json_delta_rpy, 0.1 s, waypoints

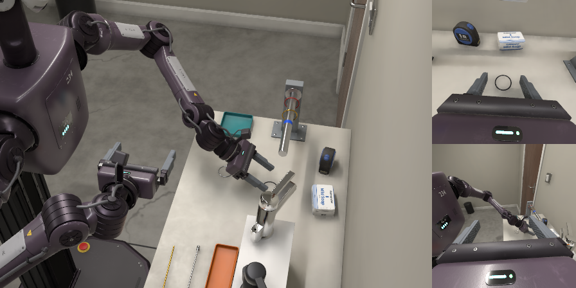R 375 -143 439, 1 98 -21, 100 -1 2, 110. L 607 182 44, 81 -7 -58, -8 -100 0, 72. Camera 703 -902 1303, -15 68 -72, 98 21 -1

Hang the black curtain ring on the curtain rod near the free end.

{"right": {"position": {"x": -0.5, "y": 1.2, "z": 0.2}, "rotation": {"roll": 0.0, "pitch": -0.1, "yaw": 0.0}}, "left": {"position": {"x": 4.3, "y": -0.5, "z": -9.3}, "rotation": {"roll": 0.0, "pitch": -0.2, "yaw": -0.1}}}
